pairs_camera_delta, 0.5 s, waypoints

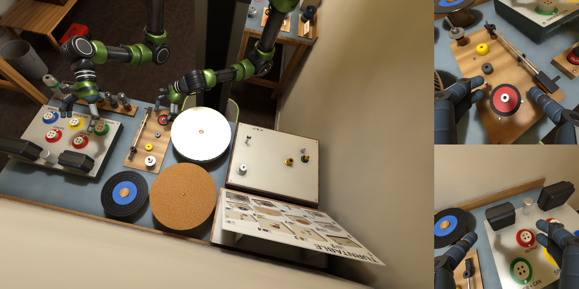R -492 -83 719, -44 85 29, -86 -49 13, 90, tips 0 -54 145, 12 53 146, -12 53 146. L -257 -139 941, -55 75 36, -66 -66 37, 69, tips 0 43 145, 12 -42 146, -12 -42 146. Base. Camera 889, 9 -40 -91

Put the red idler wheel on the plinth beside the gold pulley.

R: grip=+1 thumb thumb_x=+0 thumb_y=+0 thumb_z=+0 index index_x=+0 index_y=+0 index_z=+0 middle middle_x=+0 middle_y=+0 middle_z=+0 | L: position x=+1 y=+3 z=+7 rotation rx=+0.0 ry=+0.1 rz=+0.2 grip=+1 thumb thumb_x=+0 thumb_y=+0 thumb_z=+0 index index_x=+0 index_y=+0 index_z=+0 middle middle_x=+0 middle_y=+0 middle_z=+0 | base forward=+0 left=+0 turn_left=+0.0
